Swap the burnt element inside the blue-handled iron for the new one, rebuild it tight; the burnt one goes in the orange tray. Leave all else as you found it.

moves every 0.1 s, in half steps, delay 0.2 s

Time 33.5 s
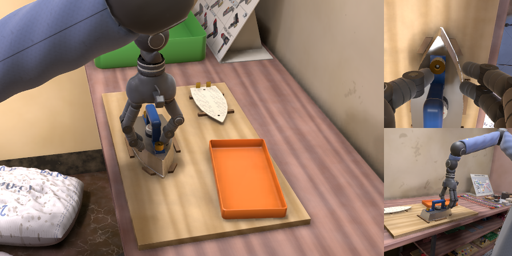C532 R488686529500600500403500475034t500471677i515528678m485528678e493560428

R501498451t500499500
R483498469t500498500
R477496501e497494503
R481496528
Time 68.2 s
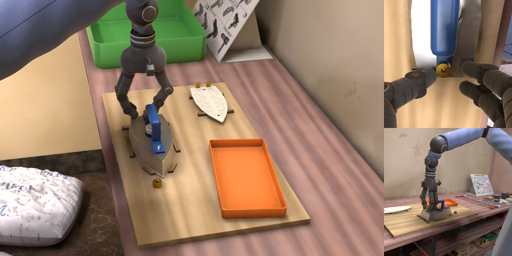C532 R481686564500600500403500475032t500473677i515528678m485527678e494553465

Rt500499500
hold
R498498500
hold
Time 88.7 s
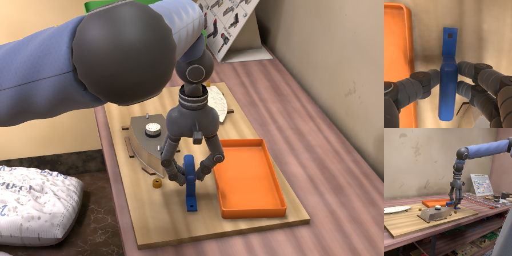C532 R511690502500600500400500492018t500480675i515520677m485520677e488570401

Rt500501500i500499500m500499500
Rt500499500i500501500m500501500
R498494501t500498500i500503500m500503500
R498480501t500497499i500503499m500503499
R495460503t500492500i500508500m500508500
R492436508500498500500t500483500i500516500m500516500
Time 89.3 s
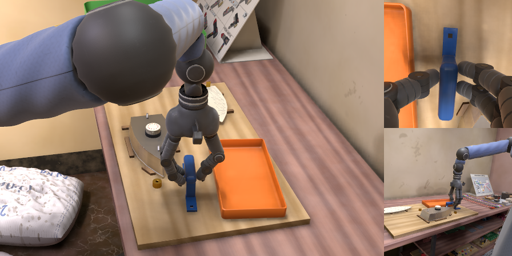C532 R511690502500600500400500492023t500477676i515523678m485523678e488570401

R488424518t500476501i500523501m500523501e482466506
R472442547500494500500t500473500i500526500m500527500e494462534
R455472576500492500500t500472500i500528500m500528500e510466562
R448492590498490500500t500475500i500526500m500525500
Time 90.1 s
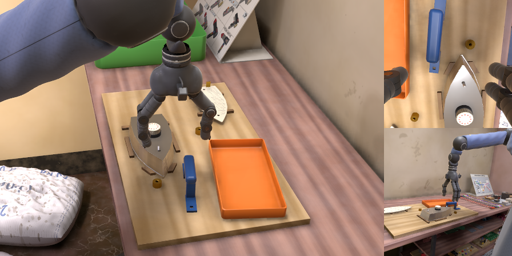C532 R501675520501600499401501485115t500430677i515568679m485568679e488557416

R449498586502492500500e514490579
R460524566502492500500e521508567
R475550543e528526548
R490556518502498500500
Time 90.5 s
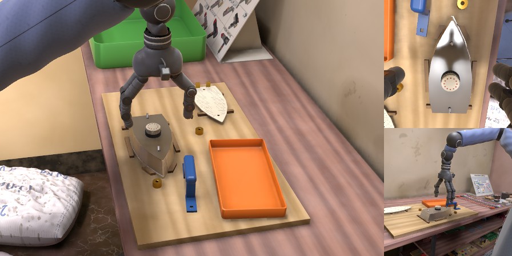C532 R489674540501600499403500477120t500428677i515571678m485571678e491553439

R495544505
R496520499
hold
hold
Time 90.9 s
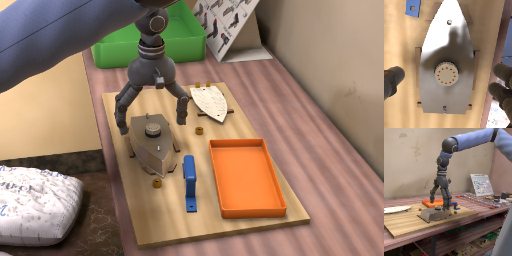C532 R487685544500600500403500475120t500428677i515571678m485571678e496558443

hold
hold
R498498501
hold
R497500503
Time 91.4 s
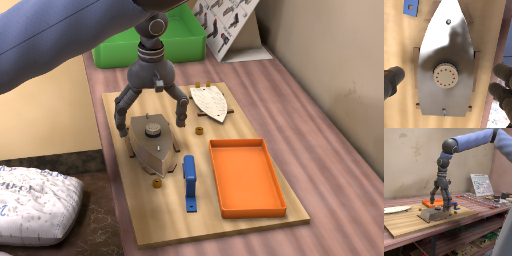C532 R487685544500600500403500475120t500428677i515571678m485571678e496558443

hold
R498498501
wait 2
R498512501
R498526501500498500500
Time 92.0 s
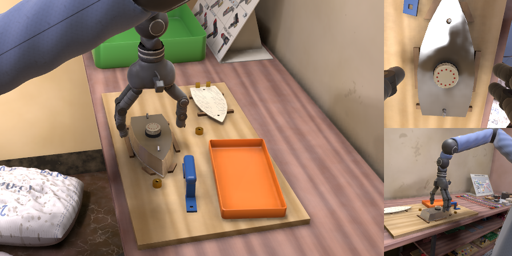C532 R487685544500600500403500475120t500428677i515571678m485571678e496558443

R498532501
R498528501
R496522501500500500500
R496516501
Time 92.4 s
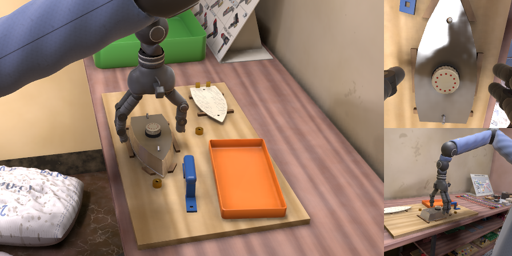C532 R487691544500600500403500474120t500428677i515571678m485571678e498562445

R498508501e503504503
hold
hold
hold
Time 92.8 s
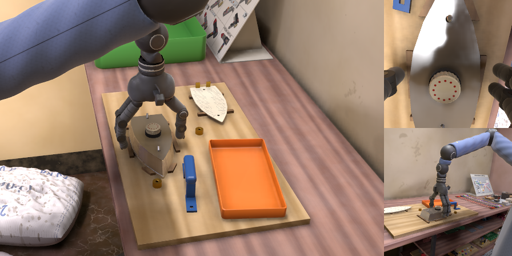C532 R486694544500600500403500474120t500428677i515571678m485571678e499563446

Rt500506500i500495500m500497500
Rt500514500i500487500m500489500
Ri500487500m500489500
Rt500508500i500487500m500489500
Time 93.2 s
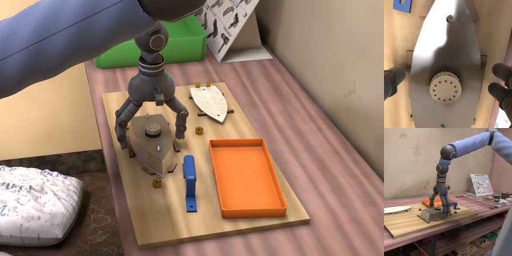C532 R487694544500600500403500474110t500434677i515566678m485567678e499562446

Rt500494500i500487500m500489500
Rt500490500i500495500m500489500
Ri500495500m500495500
Rt500502500i500499500m500500499
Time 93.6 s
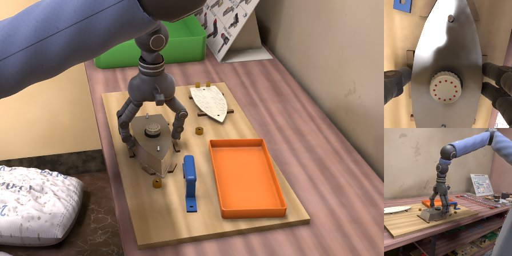C532 R487694544500600500403500474095t500435677i515551678m485554678e499562446

Rt500509500i500496500m500497500
Rt500515501i500492500m500493500
Rt500517500i500488499m500488499
hold
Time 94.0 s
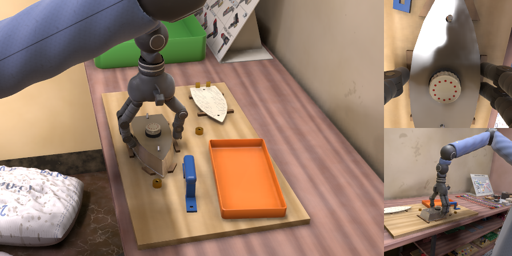C532 R486694544500600500403500474090t500439677i515550678m485553678e499562446

Rt500517499i500486499m500486499
R498496500m500486499
R498494500
R498494501
R498492501
hold
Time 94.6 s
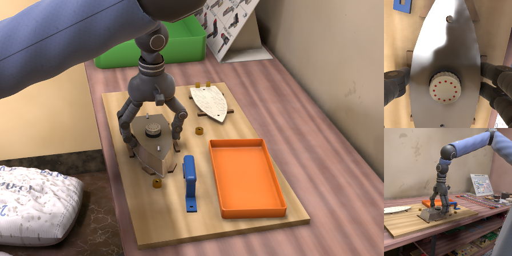C532 R487694544500600500403500474088t500440677i515549678m485552678e499562445

R498494501
R498494501
hold
R498494501
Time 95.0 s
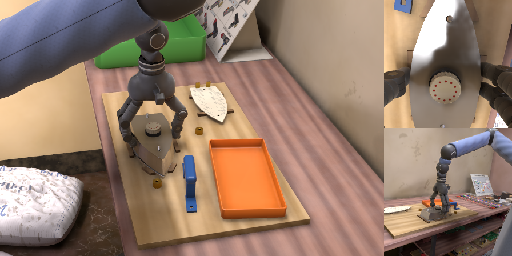C532 R487693544500600500403500474088t500440677i515549678m485552678e499562445

R498492501
hold
hold
R498494500
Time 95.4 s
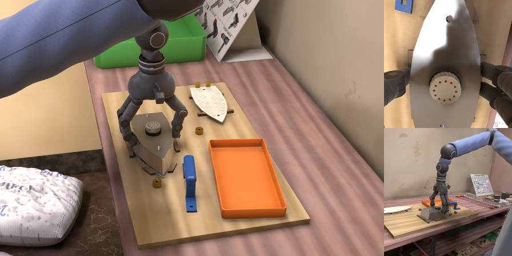C532 R487693544500600500403500474088t500440677i515549678m485552678e499562445

hold
R498492501
hold
R498494501
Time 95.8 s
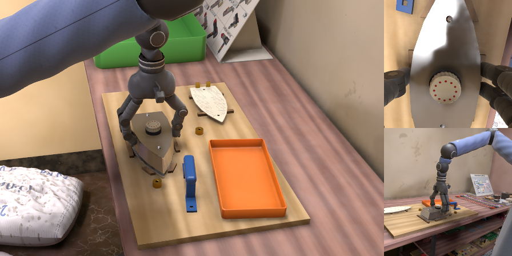C532 R487692544500600500403500474088t500440677i515549678m485552678e498561445

R496494501
hold
R498492501
R498486500
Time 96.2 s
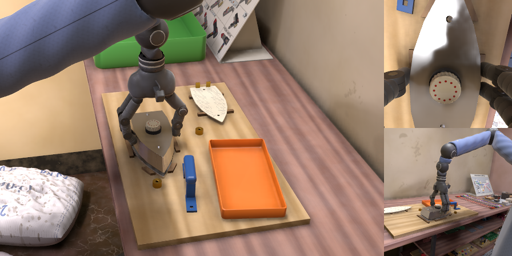C532 R486691544500600500403500474088t500440677i515549678m485552678e498561445

R498476500
R498464501
R498450501
R495440503e478470489
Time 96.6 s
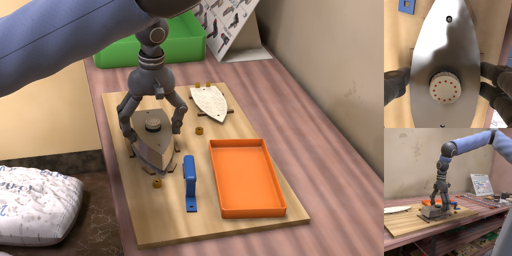C532 R487688544500600500403500474088t500440677i515549678m485552678e497559443

R494438509e477468494
R485454527e486476517
R478476548e496488542
R469494569e504496569
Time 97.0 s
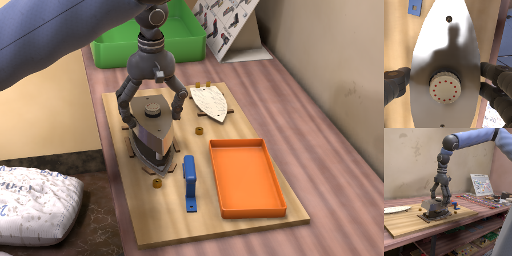C532 R486677545500600500403500474088t500440677i515549678m485552678e492553443

R464500582e505498583
R458502591e504500594
R454502598500500500500e503502601
R452504600e500506603
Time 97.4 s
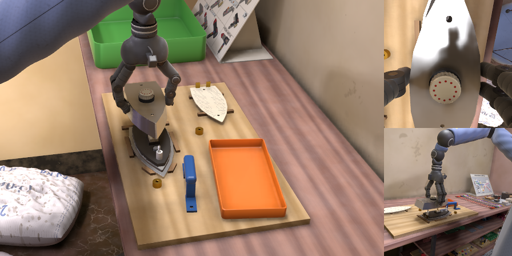C532 R481676558500600500403500474088t500440677i515549678m485552678e493551456

R454506600e496508602
R454518598e494516601
R457532593e497524600
R462540583e499532592
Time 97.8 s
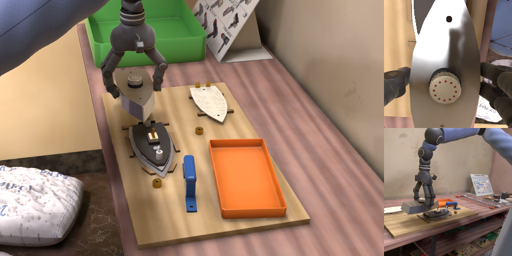C532 R472677578500600499403500475088t500440677i515549678m485552678e492551478

R466542574e501534581
R472544557e503536566
R480540542e503532550
R488534524e507528530
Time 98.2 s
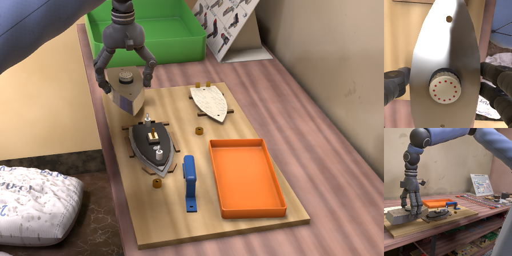C532 R464686596500600499403500475088t500440677i515549678m485552678e490556499

R493528511e508524516
R496520501e509518506
R496514499e507514504
Re504508501
